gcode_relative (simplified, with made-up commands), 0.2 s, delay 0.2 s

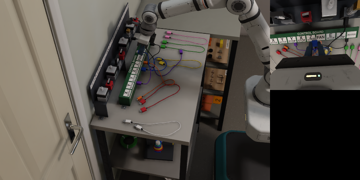R 674 -67 129, 23 -2 -97, -11 -99 0, 18. Base. Camera 438 1260 1314, 14 -66 -73, -99 -15 -6

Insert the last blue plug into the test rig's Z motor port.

G91 G1 X15.5 Y-11.7 Z-6.1 A0.0 B0.0 C0.0 S0.0
